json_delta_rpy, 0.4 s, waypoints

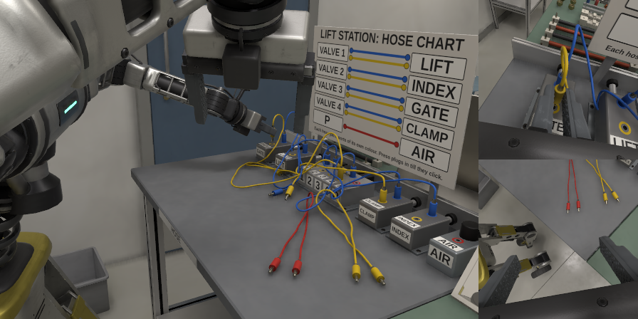R 358 -206 318, 10 51 -85, 96 -28 -5, 100. L 529 525 93, 79 37 -49, 42 -91 -1, 12. Base. Camera 287 -673 431, 12 94 -33, 99 -12 0

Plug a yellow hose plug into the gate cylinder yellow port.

{"right": {"position": {"x": 0.0, "y": 0.1, "z": 0.2}}, "left": {"position": {"x": 0.7, "y": 0.4, "z": -8.1}, "grip": 0.00}}
